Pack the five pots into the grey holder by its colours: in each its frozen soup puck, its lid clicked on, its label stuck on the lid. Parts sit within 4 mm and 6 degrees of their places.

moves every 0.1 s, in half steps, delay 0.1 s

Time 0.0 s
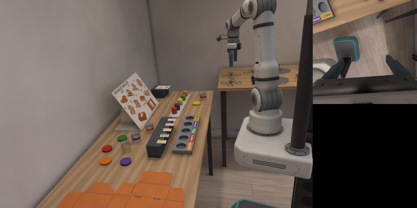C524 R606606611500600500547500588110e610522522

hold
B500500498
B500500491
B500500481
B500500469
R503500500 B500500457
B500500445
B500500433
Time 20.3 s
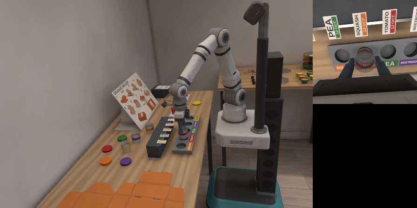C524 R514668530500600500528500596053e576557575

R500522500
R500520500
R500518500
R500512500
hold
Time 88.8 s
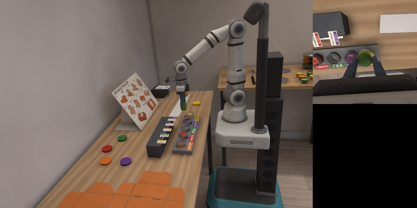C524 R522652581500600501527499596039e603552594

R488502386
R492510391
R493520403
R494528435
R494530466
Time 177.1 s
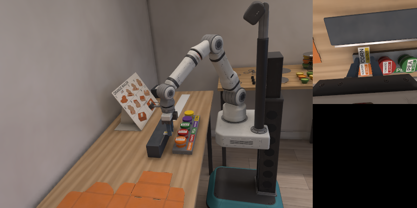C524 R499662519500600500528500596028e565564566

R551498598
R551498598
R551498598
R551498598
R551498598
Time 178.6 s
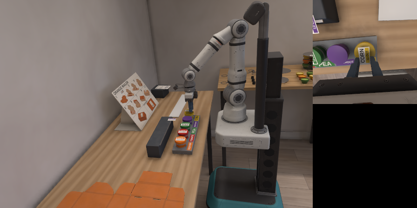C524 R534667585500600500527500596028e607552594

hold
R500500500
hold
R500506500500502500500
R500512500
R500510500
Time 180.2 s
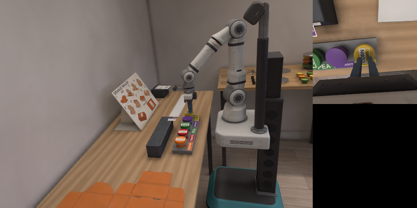C524 R533668586500600500528500596016e605552594

R489502504
R494506501
R498508499
R500508500
R502508501
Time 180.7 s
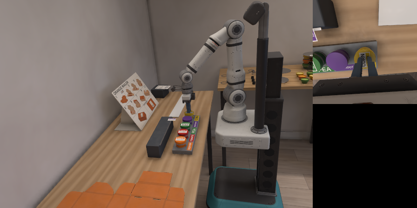C524 R530668586500600500528500596013e602552594

R500506500
hold
hold
R500490500
R495474496
R474462478
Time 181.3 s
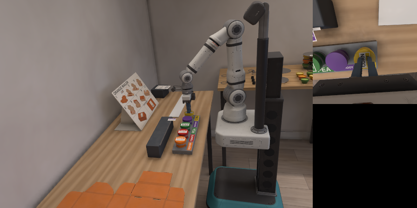C524 R530668586500600500528500596013e602552594

R452460457500500500527
R429472438500500500500
R420486431
R417496428
R421500432
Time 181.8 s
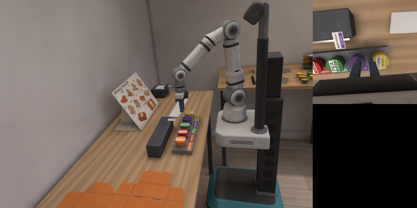C524 R519661577500600500528500596019e593552592

R443510450
R467518470
R487514487
hold
hold
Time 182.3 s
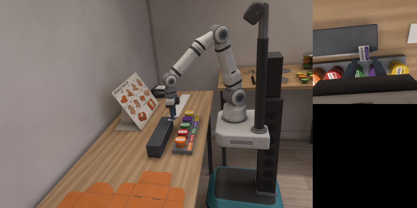C524 R505663564501600500528500596040e579555587

hold
hold
R502508501
R502516501
R502520501
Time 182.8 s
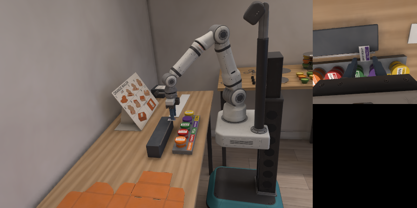C524 R505663564500600500528500596040e579555587

R503518500
R503512500
hold
hold
R500500500500500500485
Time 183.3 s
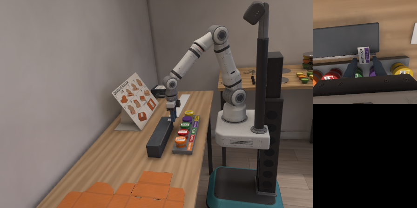C524 R505667564500600500528500596040e577555586

hold
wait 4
R500500500500500500496
hold
hold
hold
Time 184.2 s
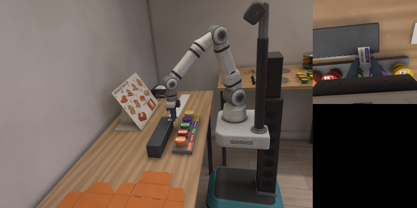C524 R505667564500600500528500596028e577555586

hold
R507494498
R515488497
R521478497
R523474498
R541478503
R566488511
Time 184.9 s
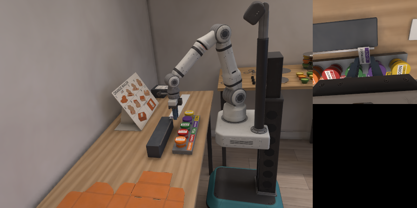C524 R509664563500600500528500596028e582554587

R585500516500498500500
R585512516
R561522512
R530526507
R509518502
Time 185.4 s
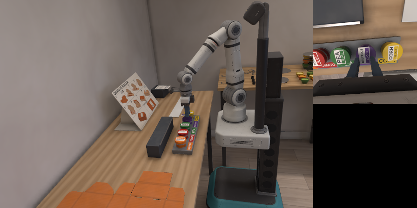C524 R527665567500600500527500596028e598552592

hold
hold
hold
R500506500
R503510500
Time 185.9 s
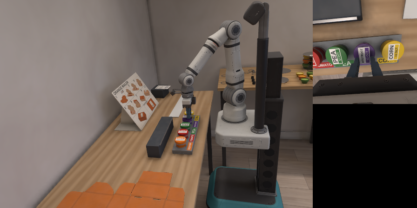C524 R528667567500600500527500596028e597552592

R503510500
R500506500500500500510
R500502500500500500506
hold
R500500500
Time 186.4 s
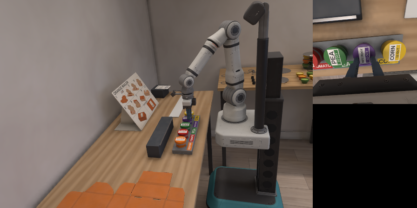C524 R528669567500600500527500596036e596552591

hold
R497496500
R494490501500500500479
R490490502
R486496504
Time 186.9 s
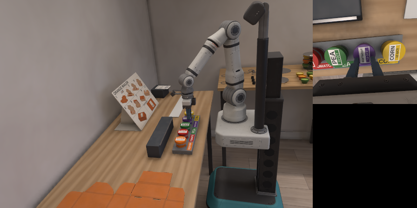C524 R528668567500600500527500596025e596552592

R486500504
R489502504
R495504503
R499508502
R500510500
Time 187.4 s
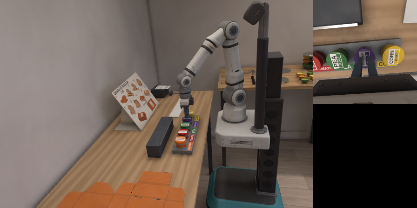C524 R525668568500600500527500596013e594552591

R500510500
hold
hold
R500488500
R500466500
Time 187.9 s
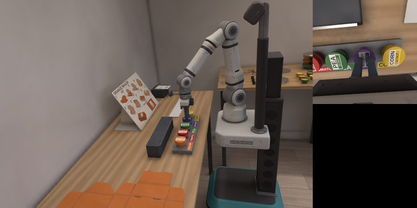C524 R525669568500600500527500596013e593552591

R500430500
R500402500500500500540
R498386499500500500540
R500390500500502500540
R500414500500500500540
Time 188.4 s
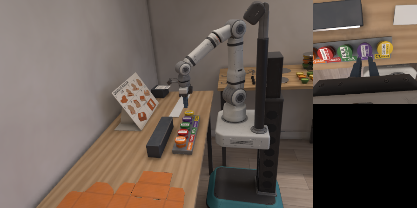C524 R525647568500600500527500596022e604552594

R500444500500500500540
R498474499500500500540
R500492500500500500540
R500498500500500500540
R500500500501500498540
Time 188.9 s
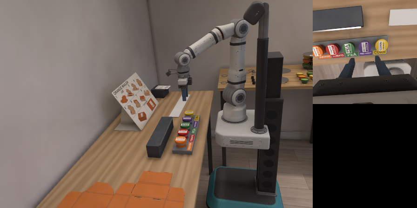C524 R525637568500600500527500596056e609552596

R500500500500500500540
R500500500500500500540
hold
hold
hold
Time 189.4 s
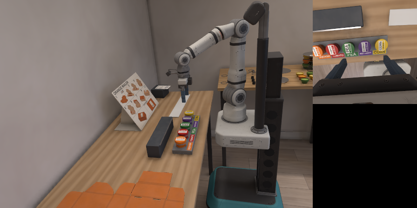C524 R525637568500600500527500596101e609552596

hold
hold
hold
hold
hold
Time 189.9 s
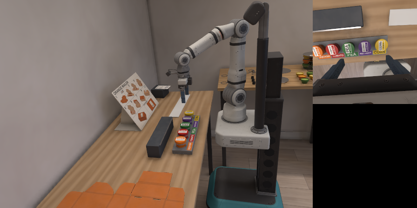C524 R525637568500600500527500596110e609552596

hold
hold
hold
hold
hold
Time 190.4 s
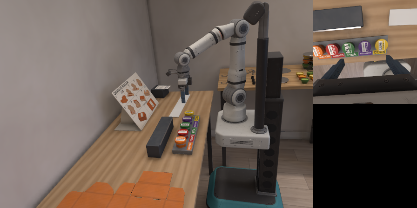C524 R525637568500600500527500596110e609552596

done
